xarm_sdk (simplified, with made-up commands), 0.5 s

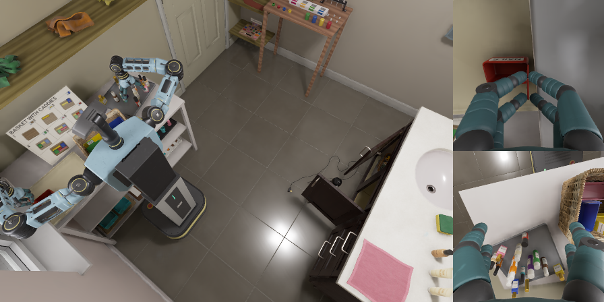R 371 -325 1033, -6 1 -100, 20 98 0, 112, tips 19 -66 131, 19 66 131, -19 66 131, -19 -66 131. L 438 493 896, 0 0 -100, 12 99 0, 1, tips 18 7 131, 19 -10 131, -19 -9 131, -19 10 131. Base. Camera -699 122 2210, 28 -34 -90, -81 -59 -3
right.set_servo_cartesian([371.4, -325.1, 1033.0, 179.9, -3.6, 168.6])
right.set_gripper_position(850)
right.move_thumb(18.6, -65.9, 131.1)
right.move_index(18.6, 65.7, 131.2)
right.move_middle(-18.6, 65.7, 131.2)
right.move_ring(-18.6, -65.8, 131.2)
left.set_servo_cartesian([438.0, 493.2, 896.0, 179.9, -0.2, 173.0])
left.set_gripper_position(7)
left.move_thumb(18.5, 7.2, 131.3)
left.move_index(18.6, -9.9, 130.9)
left.move_middle(-18.6, -9.4, 130.9)
left.move_ring(-18.6, 9.7, 130.6)
base.move(0.0, 0.0, 0.0)

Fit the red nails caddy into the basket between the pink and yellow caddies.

right.set_servo_cartesian([371.5, -325.1, 1032.9, 179.9, -3.6, 168.6])
right.move_thumb(18.6, -65.8, 131.2)
right.move_ring(-18.6, -65.7, 131.2)
left.set_servo_cartesian([438.7, 488.5, 919.0, 179.9, -0.2, 173.0])
left.set_gripper_position(0)
left.move_thumb(18.5, -17.4, 116.0)
left.move_index(18.6, 24.8, 107.1)
left.move_middle(-18.6, 26.1, 107.1)
left.move_ring(-18.6, -24.5, 107.9)
